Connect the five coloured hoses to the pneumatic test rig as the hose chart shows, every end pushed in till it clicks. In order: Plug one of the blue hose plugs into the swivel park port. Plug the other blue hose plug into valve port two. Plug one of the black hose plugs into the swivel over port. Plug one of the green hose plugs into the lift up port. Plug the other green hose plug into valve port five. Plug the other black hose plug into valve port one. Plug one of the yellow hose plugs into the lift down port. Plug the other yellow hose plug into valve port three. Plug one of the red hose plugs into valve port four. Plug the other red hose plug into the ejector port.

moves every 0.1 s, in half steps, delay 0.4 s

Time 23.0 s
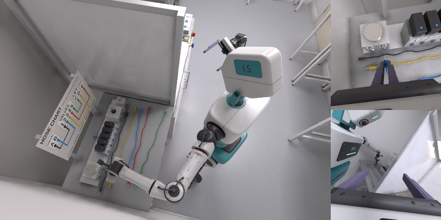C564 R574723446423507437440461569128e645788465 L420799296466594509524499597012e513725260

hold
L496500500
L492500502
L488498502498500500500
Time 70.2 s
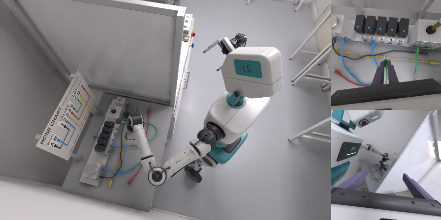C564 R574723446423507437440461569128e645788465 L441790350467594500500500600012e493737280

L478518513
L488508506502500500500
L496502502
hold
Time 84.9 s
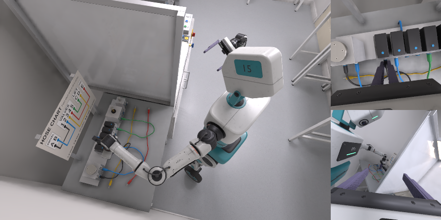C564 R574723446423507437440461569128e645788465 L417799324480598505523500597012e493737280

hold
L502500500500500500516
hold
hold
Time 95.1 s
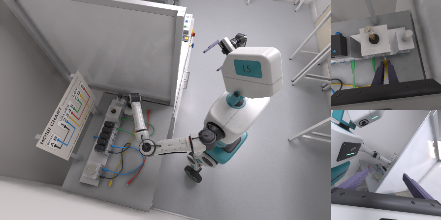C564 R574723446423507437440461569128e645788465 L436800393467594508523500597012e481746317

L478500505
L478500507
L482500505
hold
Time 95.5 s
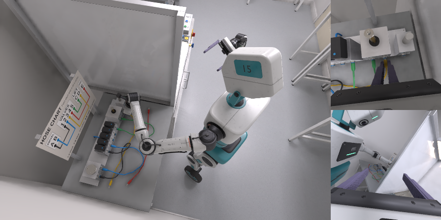C564 R574723446423507437440461569128e645788465 L435799394468594507523500597012e480746318

hold
L490500502
L496500502
L502500500
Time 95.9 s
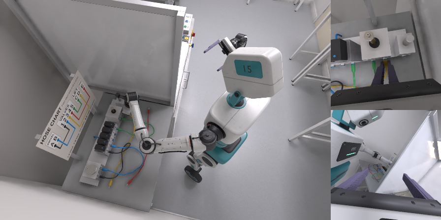C564 R575723446423507437440461569128e645788465 L434799394469595507523501597012e480745319

L506500500
hold
hold
L504500500500500498516
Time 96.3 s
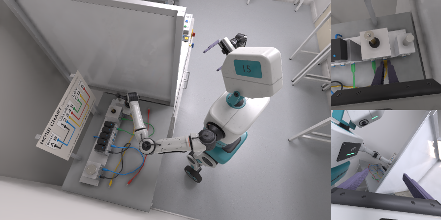C564 R574723446423507437440461569128e645788465 L434800394467594508523500597012e480746319

L502500500
hold
hold
hold
L500500500
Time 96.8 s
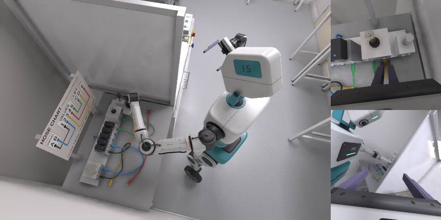C564 R574723446423507437439461569128e645788465 L434800394466594508523500597012e480746318

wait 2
L506488494
L513476483500498500500
L513472470500486500500
L512474458500474500500
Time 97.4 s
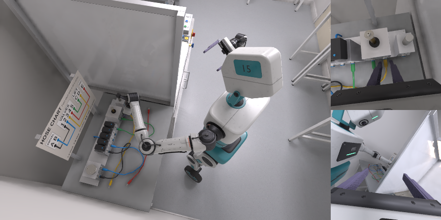C564 R574723446423507437440461569128e645788465 L434799394467594508523500597028e481746318

L510476442502468500500
L509478426502464500500
L507482412502462498500
L504484404500462498500
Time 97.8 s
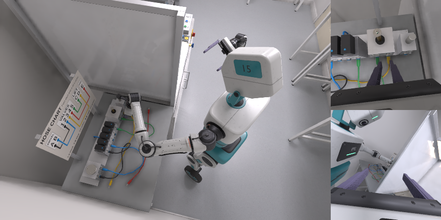C564 R574723446423507437439461569128e645788465 L436795389466594506516500599028e481744315

L500488394500464498500
L496490392502464500500
L492492390500464500500
L490496390500466498500
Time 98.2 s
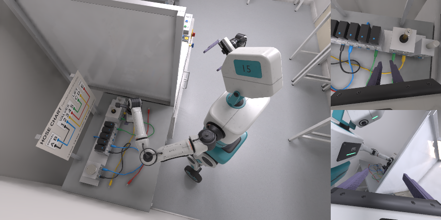C564 R574723446423507437439461569128e645788465 L438790372466594498488497599028e482742304

L488498390500466500500
L484498391500466500500
L482500393500468500500
L480504393500466500500
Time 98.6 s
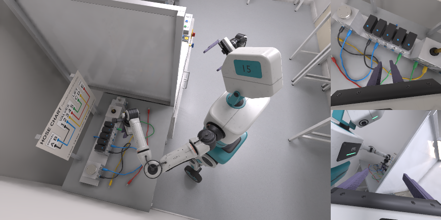C564 R574723446423507437439461569128e645788465 L437788347467594490461497592028e488739289

L478506393500464502500
L476508397502464502500
L474510403502464500500
L475512409500462502500
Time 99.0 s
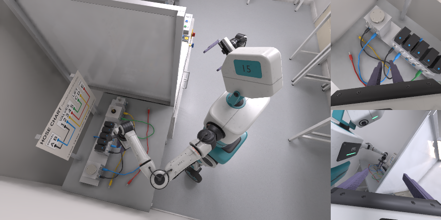C564 R574723446423507437439461569128e645788465 L433788323471594483439496579028e496735276

L477514419498462502500
L479514429500464502500
L482516445500466502500
L487516460500470502500
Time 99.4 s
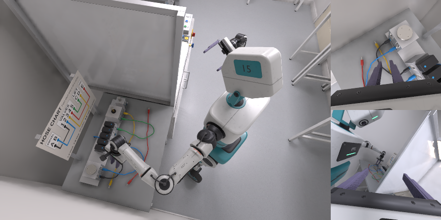C564 R574723446423507437440461569128e645788465 L427790301476594477419494559028e501732270

L491514476498478502500
L495510484498488502500
L498506492
L500502498500498500500
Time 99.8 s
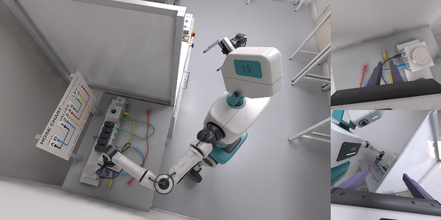C564 R574723446423507437440461569128e645788465 L423793286483594471406493535028e501732270

hold
hold
L496498490502502500492
L493498480506502500500
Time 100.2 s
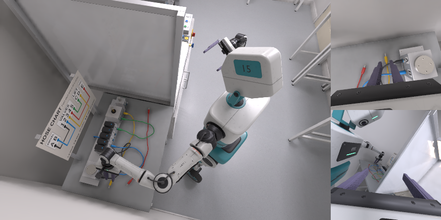C564 R574723446423507437440461569128e645788465 L422795283485594469404493527028e500733271

L493500474508500498500
L491504476510502498500
L491514484512502498500
L494524488512500498500
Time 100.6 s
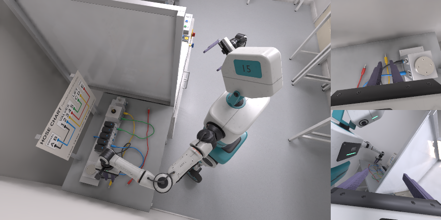C564 R574723446423507437439461569128e645788465 L421795282485594471404493527028e500733271

L496532494510500498500
L498534498
L498534500
L498530500
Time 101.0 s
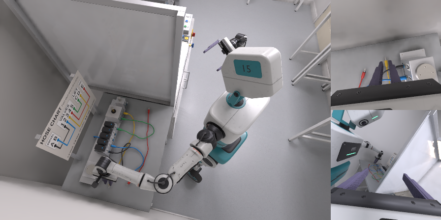C564 R574723446423507437440461569128e645788465 L419797278487597479404493527020e500732270

L498526500
L498524502
L500518506
L502512510
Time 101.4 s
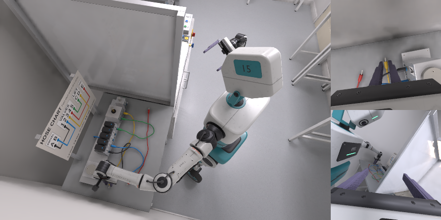C564 R574723446423507437440461569128e645788465 L419805277488598482404493527020e500733271

L502508510
L502504508
hold
L500502504500502500500
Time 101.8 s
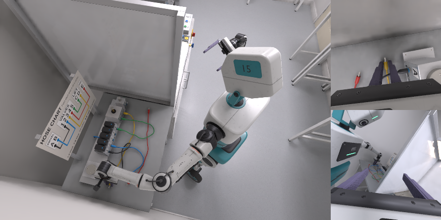C564 R574723446423507437439461569128e645788465 L419809278488598482404493527020e499734272

L500502504500502500479
hold
hold
hold
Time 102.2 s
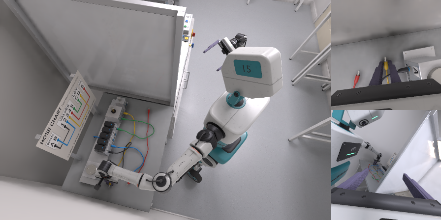C564 R574723446423507437439461569128e645788465 L419810279487597482404492527021e499734272

hold
hold
hold
hold
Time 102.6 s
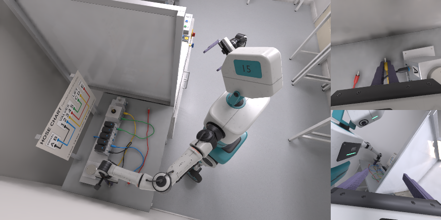C564 R574723446423507437440461569128e645788465 L419810279487597482404492527013e499734272

L500500500500500500500
hold
hold
hold
L500500500
hold
hold
hold
L500500500500500500514
L500500500500500500508
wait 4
L498500504
L500502510504500498500
L503502516506502498500
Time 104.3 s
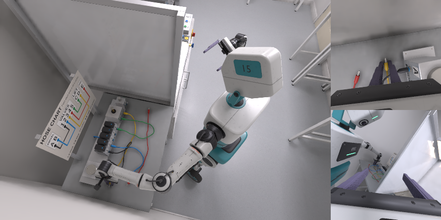C564 R574723446423507437439461569128e645788465 L419810279487597482404492527020e499734272

L503502516506502498500
L502502512
hold
L500502510
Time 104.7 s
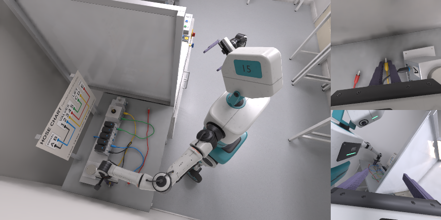C564 R574723446423507437439461569128e645788465 L419810279488598483404493526020e499734272

L500502510502502500480
hold
hold
hold
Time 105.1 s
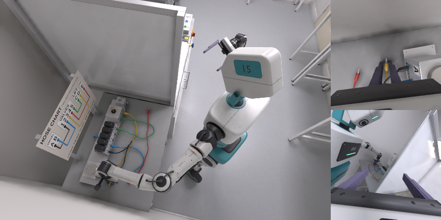C564 R574723446423507437439461569128e645788465 L419810280489598485404493526021e499734271

hold
hold
hold
hold
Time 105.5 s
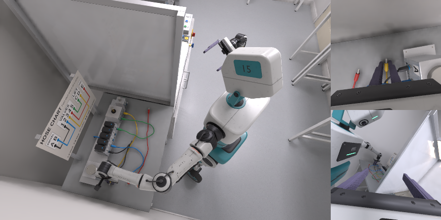C564 R574723446423507437439461569128e645788465 L419810280488598486404492526021e499734271

L506500502500498500500
L514498495500492500500
L524496487498486500500
L531496481498480500500
L535500481500478500500
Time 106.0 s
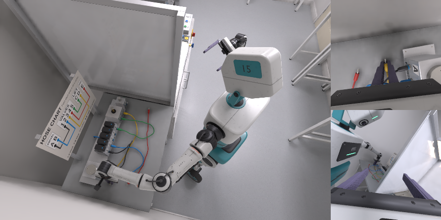C564 R574723446423507437439461569128e645788465 L419810281488598486404492526012e499734272

L535502485502478500500
L530502489502482500500
L520502495500488498514
L510502498500494498511
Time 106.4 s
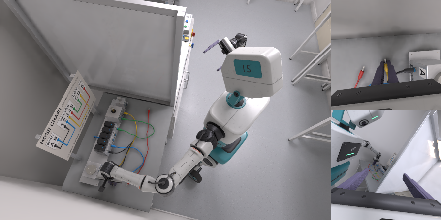C564 R574723446423507437440461569128e645788465 L425810278490598484401492514012e502731269

hold
hold
hold
hold
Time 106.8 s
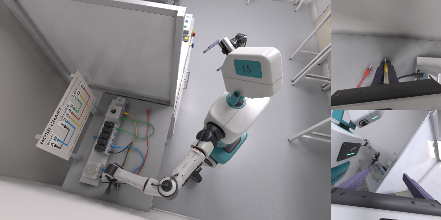C564 R574723446423507437440461569128e645788465 L430810276492598483400492502012e506728265

hold
hold
hold
hold
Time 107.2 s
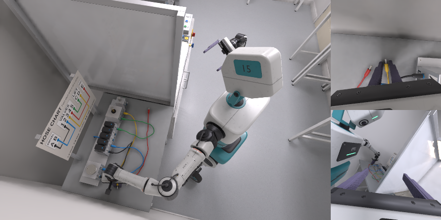C564 R574723446423507437439461569128e645788465 L431810276492598483400492502023e506728265

hold
hold
L498498508490500500500
L499496516482500501500
